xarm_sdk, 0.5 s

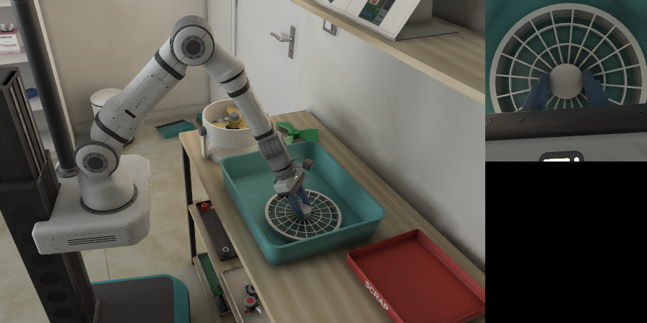R 631 -87 41, 41 -30 -86, -59 -81 0, 45. Base. Camera 293 -967 866, 14 80 -58, 99 -16 2
arm.set_servo_cartesian([631.0, -86.7, 41.5, 179.9, -30.9, -36.1])
arm.set_gripper_position(350)
base.move(0.0, 0.0, 0.0)

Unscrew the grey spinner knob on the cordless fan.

arm.set_servo_cartesian([630.4, -86.1, 38.8, 179.9, -30.9, -36.1])
arm.set_gripper_position(512)
base.move(0.2, 0.0, 0.0)
